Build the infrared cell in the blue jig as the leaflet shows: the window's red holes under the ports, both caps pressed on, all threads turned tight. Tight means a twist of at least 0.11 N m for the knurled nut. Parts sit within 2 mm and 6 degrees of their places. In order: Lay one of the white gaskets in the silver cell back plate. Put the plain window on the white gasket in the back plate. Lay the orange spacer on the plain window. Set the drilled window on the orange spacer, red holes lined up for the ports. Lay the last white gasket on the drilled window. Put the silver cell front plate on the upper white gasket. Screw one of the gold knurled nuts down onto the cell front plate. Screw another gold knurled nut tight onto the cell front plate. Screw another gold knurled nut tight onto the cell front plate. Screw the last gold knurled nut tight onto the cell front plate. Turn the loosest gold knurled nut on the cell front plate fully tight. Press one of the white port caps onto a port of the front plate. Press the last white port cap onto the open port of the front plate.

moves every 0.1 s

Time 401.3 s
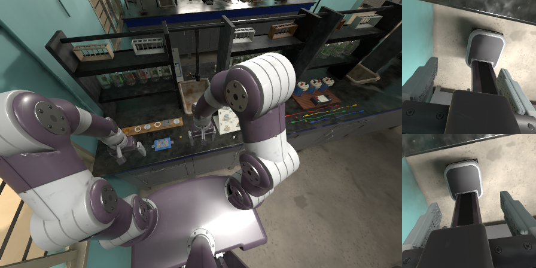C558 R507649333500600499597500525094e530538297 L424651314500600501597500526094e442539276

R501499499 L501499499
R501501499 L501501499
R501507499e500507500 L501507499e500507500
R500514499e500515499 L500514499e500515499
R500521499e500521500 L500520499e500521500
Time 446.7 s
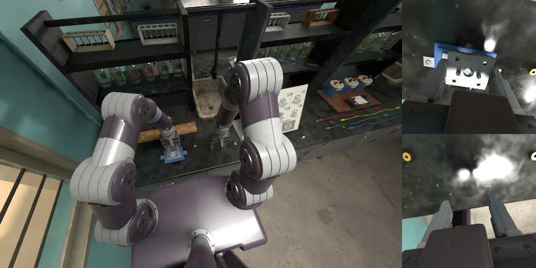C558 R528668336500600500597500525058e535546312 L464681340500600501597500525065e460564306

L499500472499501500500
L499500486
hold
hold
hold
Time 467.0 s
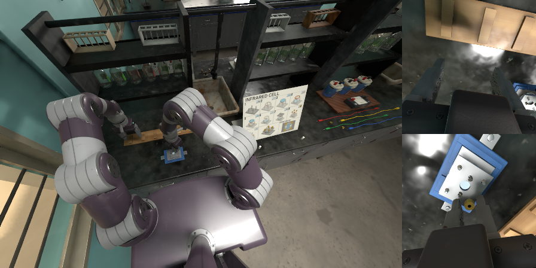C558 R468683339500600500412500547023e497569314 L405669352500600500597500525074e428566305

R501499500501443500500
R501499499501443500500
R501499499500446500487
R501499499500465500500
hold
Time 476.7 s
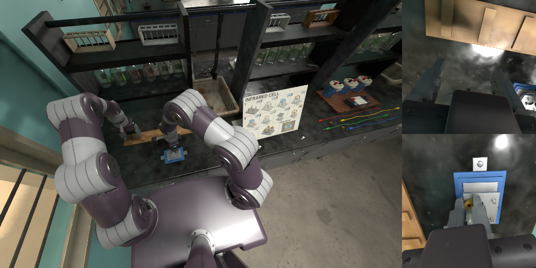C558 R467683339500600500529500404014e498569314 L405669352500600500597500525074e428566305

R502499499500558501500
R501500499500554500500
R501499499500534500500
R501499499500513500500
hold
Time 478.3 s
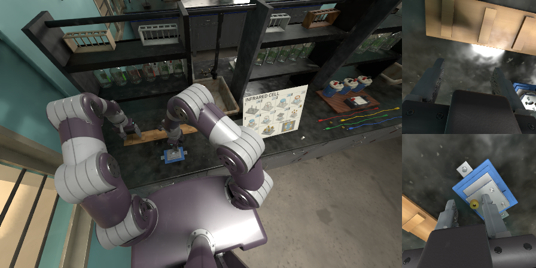C558 R474678340500600500482500402040e503564313 L406669352500600500597500525074e428566305

R544500505500448499500
R545502505500446499500
R544502506500445499500
R545501505501445499500e521494511 Le500502501
R545501505501446499500
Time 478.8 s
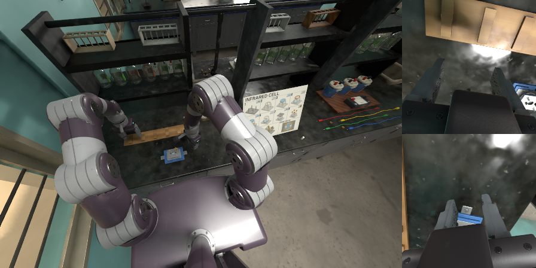C558 R496679343499600500571500430040e515560317 L405669352500600500597500525074e428567304

R545501505501446499500 L501498499501500501500
R545502505500445499500
R545502505500445499500
R545502505501446498500 L501499500500500500500
R545502505501446498500
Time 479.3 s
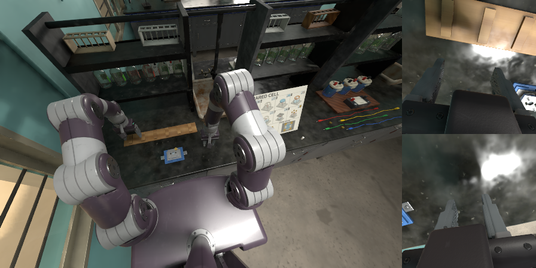C558 R519680347499600500598501521040e528559322 L405669352500600500597500525074e428567304

R545502505500446498500
R546502505500446499500
R546502505501446499500
R545502505501446498500
R545502505501446498500
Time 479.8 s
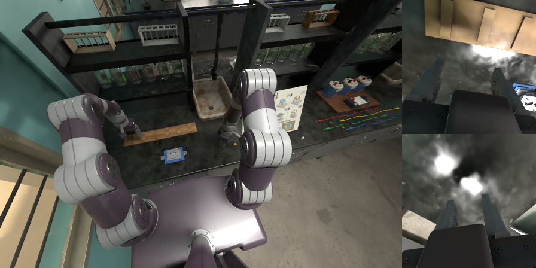C558 R542681350499600500536501593040e544560325 L405669352500600500597500525074e427567304

R544502506501446498500
R542502505500449498500
R533501504500460498500
R523500502500473499500
R512500501501486499500
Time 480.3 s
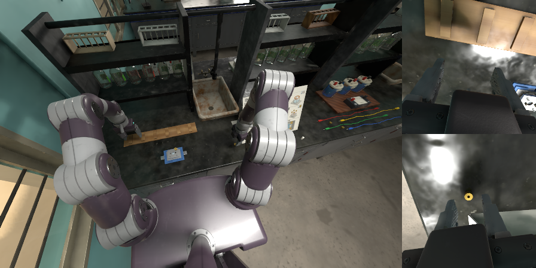C558 R560682353499600499459500591040e556561327 L405669352500600500597500525074e427567304

hold
hold
hold
hold
hold
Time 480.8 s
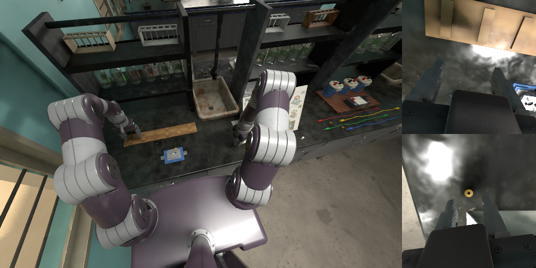C558 R561683353500600500455500589040e556562327 L405669352500600500597500525074e427567304

R500499499 L499499498
R499498499
hold
R500499499
hold
R500501499
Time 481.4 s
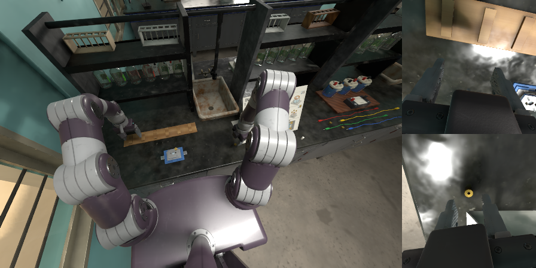C558 R561682353500600500455500590040e556561327 L405669352500600500597500525074e427567304

R500506499
R500512499
R500516499
R500517499
R500515499500500500500
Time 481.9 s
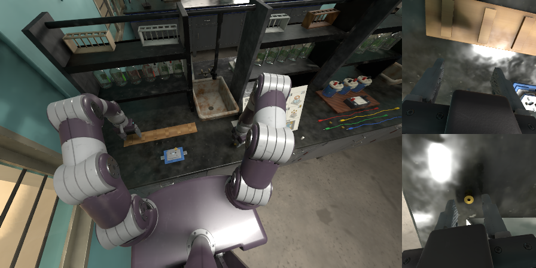C558 R561689353500600500455500590040e557567330 L405669352500600500597500525074e427567304

R500512498
R500506498
hold
hold
R500499500500500500470
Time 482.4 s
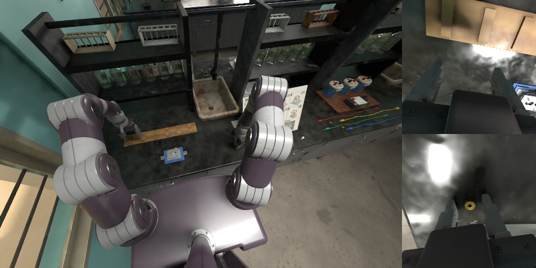C558 R561692353500600500455500590040e557570332 L405669352500600500597500525074e427566304

hold
hold
hold
R500497499
R500491499500500500495
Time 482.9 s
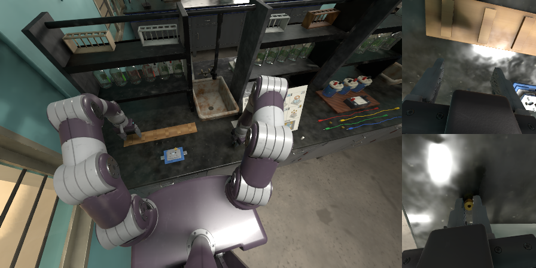C558 R561692353500600500455500590014e557569332 L405669352500600500597500525074e427567304

R500482499
R499473499
R497467498500499500500
R486468496500493500500
R472474493500485500500
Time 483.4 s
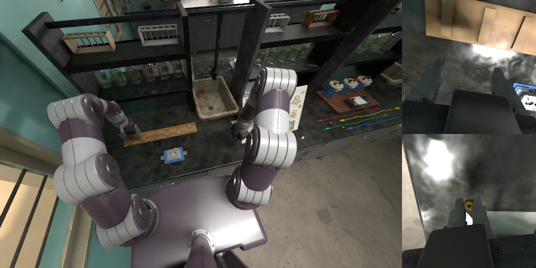C558 R557678352500600501450500586014e554559325 L405669352500600500597500525074e427567304

R456486489500477500500
R444496486499471501500
R438500484499468501500
R436501483500466501500
R436501484500466501500
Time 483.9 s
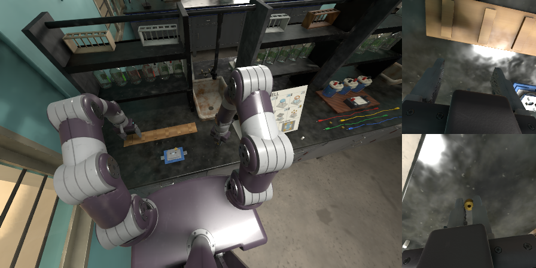C558 R528676345502600501412501548014e536555319 L405669352500600500597500525074e428567304

R436502483499467502500
R436502483499467502500
R436502483500466502500
R436501483500466501500
R436501483499467501500
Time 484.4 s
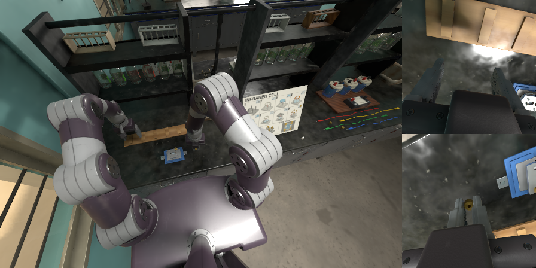C558 R495677336502600501401502490014e515557313 L405669352500600500597500525074e428567304

R437502483499467501500
R437502484499467502500
R440502484499468502500
R445502485500471501500
R459501488500478501500
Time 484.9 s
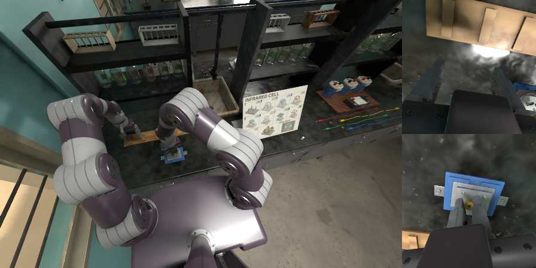C558 R465678328501600501421501439014e498563307 L405669352500600500597500525074e428566304

R474500492500486501500
R488500496500493502500
hold
hold
hold
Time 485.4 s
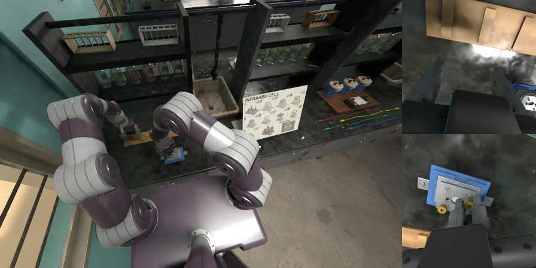C558 R460678327500600500426500432014e495565305 L405669352500600500597500525074e428566304

R500504500
R500508500
R501508500
R502506499500500500500
R502505499
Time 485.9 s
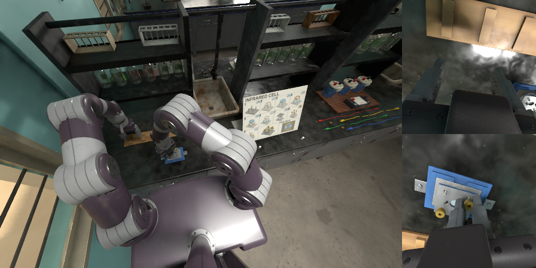C558 R460682327500600500426500432014e494567306 L405669352500600500597500525074e428567304

R501505499
R501504499
R501503499
hold
hold
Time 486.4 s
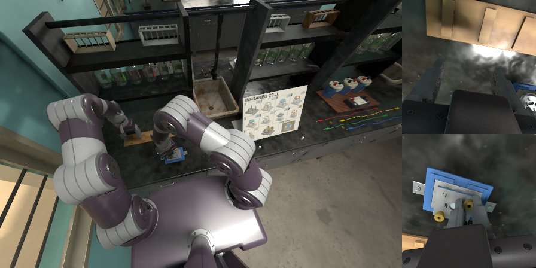C558 R460683327500600500426500432014e493569307 L405669352500600500597500525074e428567304

R501500500500524500500
R501500499500549500500
R501500499500560500500
R501500499499561501500
R501500499499561501500
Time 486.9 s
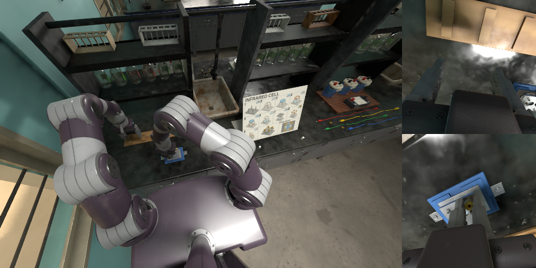C558 R460683327500600500401500515014e493569307 L405669352500600500597500525074e428567304

R501500500500561500500
R501500500500560500500
R501500500500561501500
R501500500500561501500
R501500500499561500500
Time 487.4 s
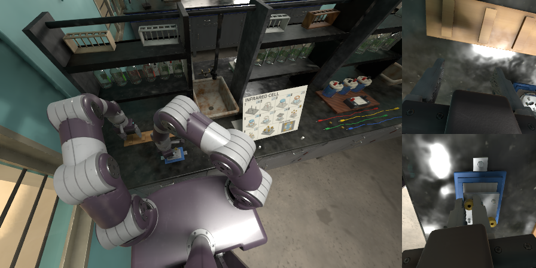C558 R460683327500600500470500595014e493569307 L405669352500600500597500525074e428567305

R501500500499560500500
R501500500500560501500
R501500500500561501500
R501500500500561501500
R501500500500561500500
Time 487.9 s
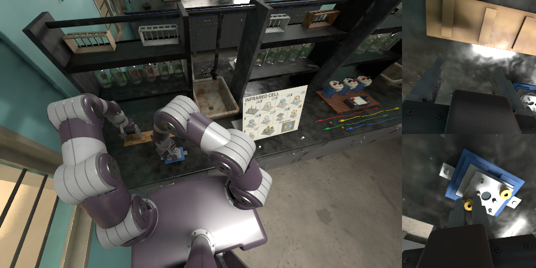C558 R460684327500600500571500570014e493569307 L405669352500600500597500525074e428567305

R501500500500561500500
R501500500500561501500
R501500500500560501500
R501500500500560501500
R501499500500561501500
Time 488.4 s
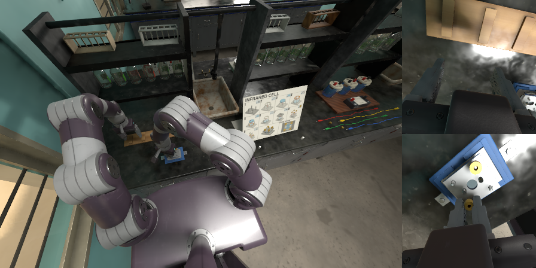C558 R460684327501600500595499468014e493569307 L405669352500600500597500525074e428567305

R501499499500561501500
R501499499500561501500
R501499499500561501500
R501499499500560501500
R501499499500560501500
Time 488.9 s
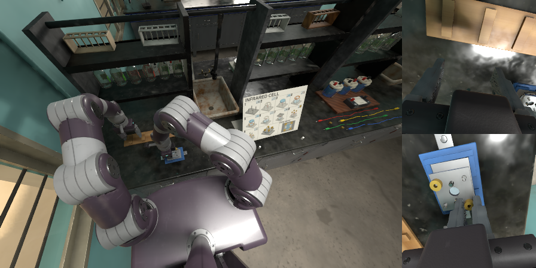C558 R460684327500600500513500401014e493569307 L405669352500600500597500525074e428567304

R501499499500557500510
R501499499500537500509
R501500499500510500500
R502500499500478500500
R502499499500455500500
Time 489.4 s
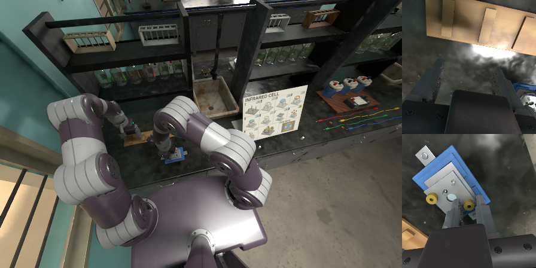C558 R460684327500600500492500400023e493569307 L405669352500600500597500525074e428567304

R501499500500444500500
R501499500500442500500
R501499499500442500500
R501499499500442500500
R501499499500442500500
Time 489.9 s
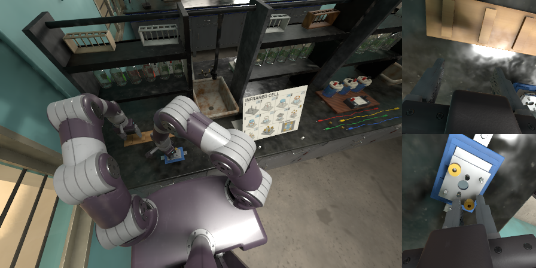C558 R460684327500600500583500444023e493569307 L405669352500600500597500525074e428567304

R501499499501442500500
R501499499501442500500
R501499500500442500500
R501499500500442500500
R501499500500442500500
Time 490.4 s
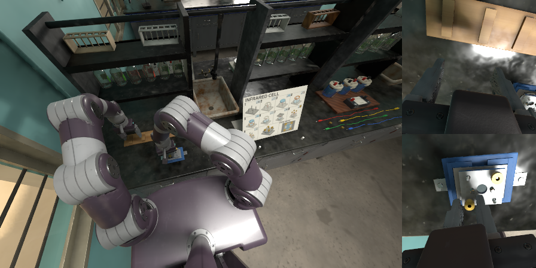C558 R460684327500600500589500545023e493569307 L405669352500600500597500525074e428567304

R502499499501442499500
R501499499501443499500
R501499499500443500500
R501499499500442500500
R502499499500442500500
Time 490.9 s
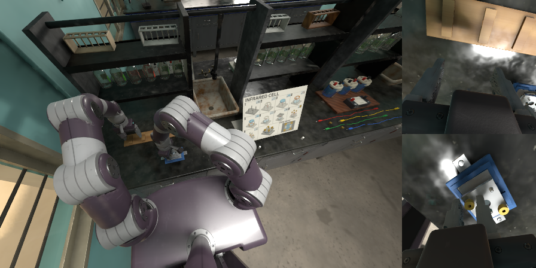C558 R460684327500600500505500600023e493569307 L405669352500600500597500525074e428567304

R501499499501442500500
R501499500501442500500
R501499500501442500500
R501499500500442500500
R501499499500442500500
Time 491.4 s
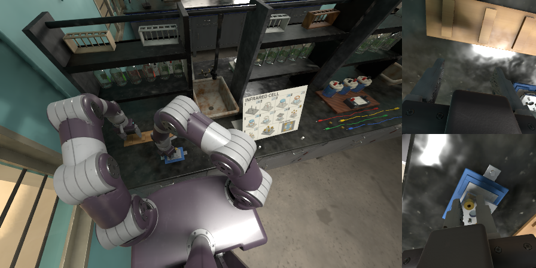C558 R460683327500600499416500554023e493569307 L405669352500600500597500525074e428567304

R501499499501442500500
R501499499501442500500
R501499499501442500500
R501499499500446500487
R502499499500466500500
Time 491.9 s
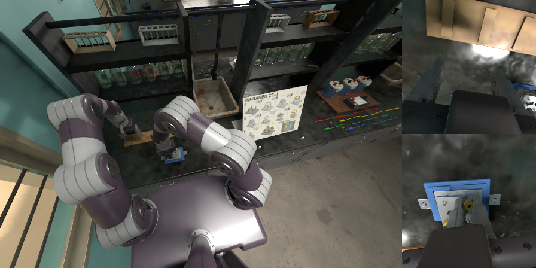C558 R460683327500600499409500458015e493569307 L405669352500600500597500525074e428567304

R501499500500487500500
hold
R501499500501500500495
R501499500501501500504
hold
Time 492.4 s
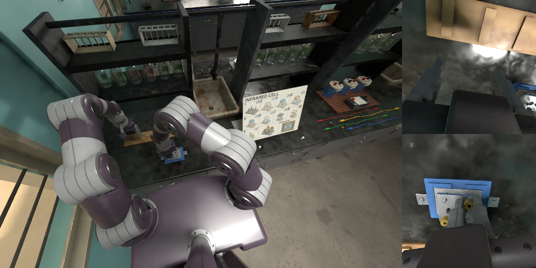C558 R460683327500600500411500454015e493569307 L405669352500600500597500525074e428567304

hold
R501499500500523500500
R501499500500547501500
R501499500500557501500
R501499500500558500500
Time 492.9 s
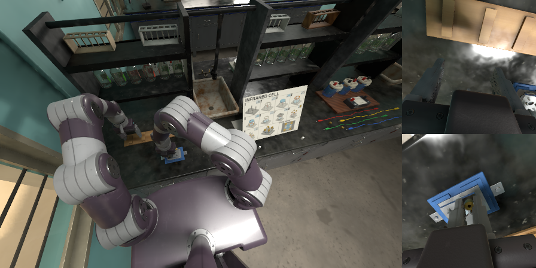C558 R460683327500600500401500516015e493569307 L405669352500600500597500525074e428567305

R501499500500558500500
R501499500500558500500
R501499499500558501500
R501499499500558501500
R501499499499558500500
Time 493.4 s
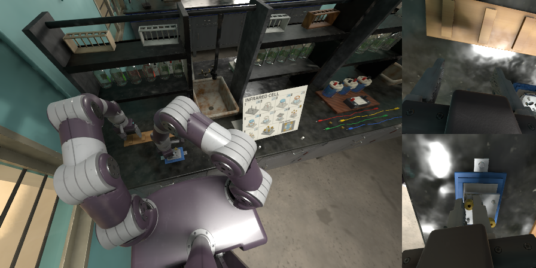C558 R460683327500600500466500594015e493569306 L405669352500600500597500525074e428567304

R501499499499558500500
R501499499500558501500
R501499499500558501500
R501499499500558500500
R501499499499558500500
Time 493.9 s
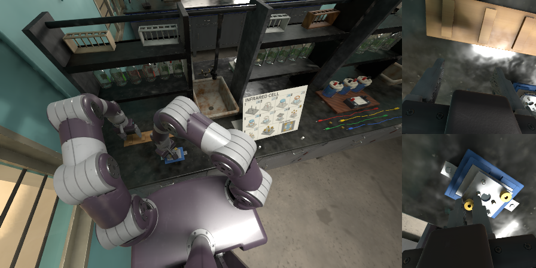C558 R460683327501600500565499576015e493569306 L405669352500600500597500525074e428567304

R501499499499558501500
R501499499500558501500
R501499499500558501500
R501499499500558501500
R501499499500558501500
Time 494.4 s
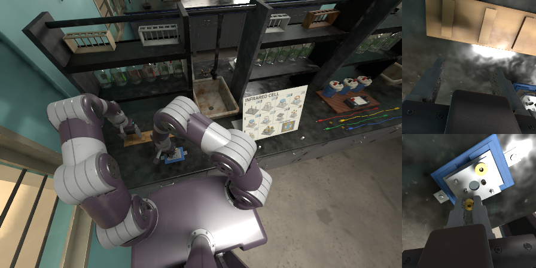C558 R460683327501600500598499480015e493569306 L405669352500600500597500525074e428566304

R501499499500557501500
R501499499500557501500
R501499499500558501500
R501499499500558501500
R501499499500558501500
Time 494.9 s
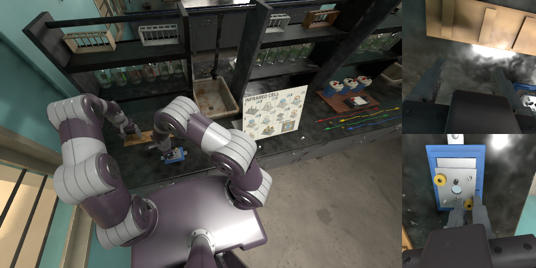C558 R460684327500600500532500405015e493569306 L405669352500600500597500525074e428567304

R501499499500558501500
R501499499500554501510
R501499499500535500508
R501499499500509500500
R501500500500478500500
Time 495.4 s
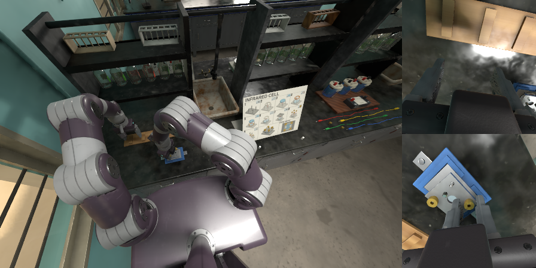C558 R460683327500600500476500403023e493569306 L405669352500600500597500525074e428567304

R501499500500455500500
R501499499500444500500
R501499499500442500500
R501499499500442500500
R501499499501442500500
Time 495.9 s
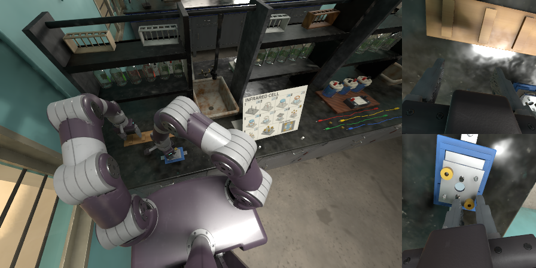C558 R460683327500600500561500421023e493569306 L405669352500600500597500525074e428567304

R501499500501442500500
R502499499500442500500
R502499499500442500500
R501499499500442500500
R501500500500442499500
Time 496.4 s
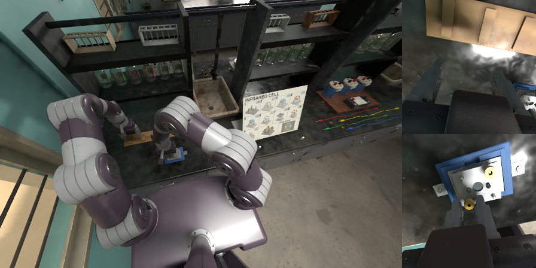C558 R460683327500600500597500525023e493569306 L405669352500600500597500525074e428567304

R501500500501442499500
R501499499501443500500
R501498499500443500500
R501499499500442500500
R501499499500442500500
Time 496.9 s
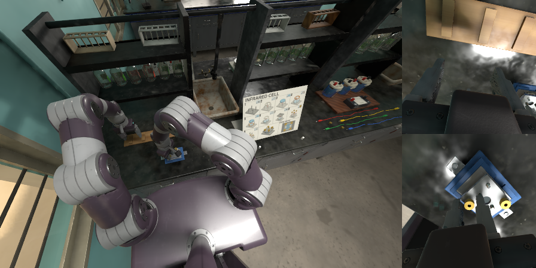C558 R460683327500600500526500597023e493569306 L405669352500600500597500525074e428567304

R502499499501442500500
R501499500501442500500
R501500500501442499500
R501499499500442499500
R501499499500442500500
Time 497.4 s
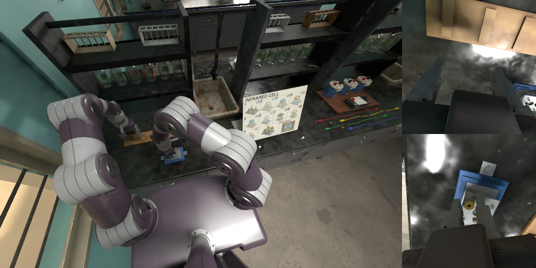C558 R460683327501600499429501570023e493569306 L405669352500600500597500525074e428567304

R501499499500442500500
R502499500501442500500
R501499500501442500500
R501499499500443500500
R501499499500446500487
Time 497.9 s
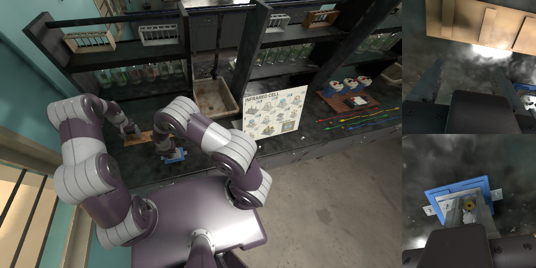C558 R460683327500600500404500473023e493569306 L405669352500600500597500525074e428567304

R501499499500466500500
R501499499500487500500
R501499499
hold
R501499499500500501496
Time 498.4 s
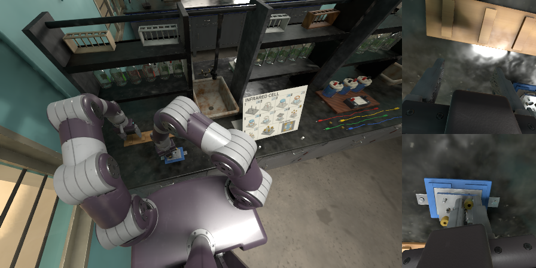C558 R460683327500600500411500453014e493569306 L405669352500600500597500525074e428567304

R501499499500500501505
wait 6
R502499499
hold
hold
R502499499500524500500
R502499499500547500500
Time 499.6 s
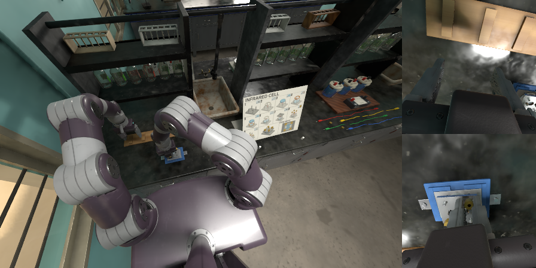C558 R460683327500600500403500475014e494569306 L405669352500600500597500525074e428566304

R501499499500557500500
R501499499500558500500
R501499499499558500500
R501499499499558501500
R501499499500558501500
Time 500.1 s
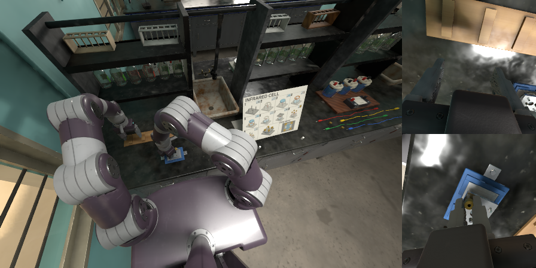C558 R460683327500600500430500572014e493569306 L405669352500600500597500525074e428566304

R501499499500558500500
R501499499499558500500
R501499500499558500500
R501499500500558500500
R501499499500557501500
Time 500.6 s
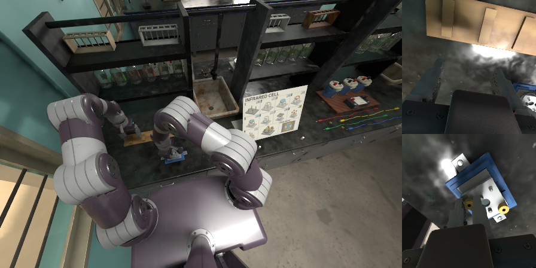C558 R460683327501600500528500596014e493569306 L405669352500600500597500525074e428567304

R501499499500557501500
R501499499500558501500
R501499499500558500500
R501499499499558500500
R501499499499558501500
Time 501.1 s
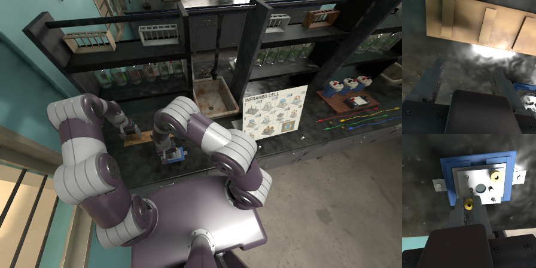C558 R460683327501600500597499523014e493569306 L405669352500600500597500525074e428567304

R501499499500558501500
R501499499500558501500
R502499499500558501500
R502499499500558501500
R501499499500558500500
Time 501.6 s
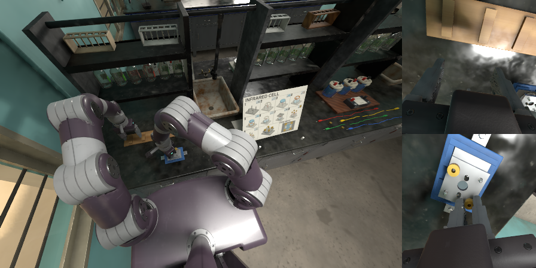C558 R461683327500600500568500426014e494569306 L405669352500600500597500525074e428566304

R501499500500558500500
R501499500500558501500
R501499500500558501500
R501499500500554500510
R501499499500534500509
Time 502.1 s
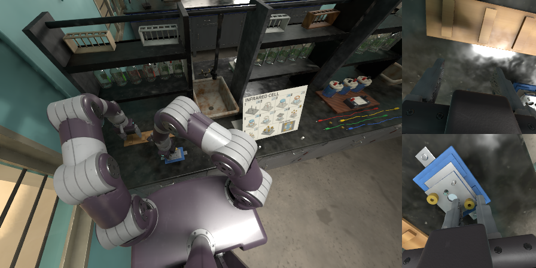C558 R460683327500600500475500403024e493569307 L405669352500600500597500525074e428567304

R501499499500513500500
hold
R501499499500496500500
R501499499500476500500
R502499499500455500500
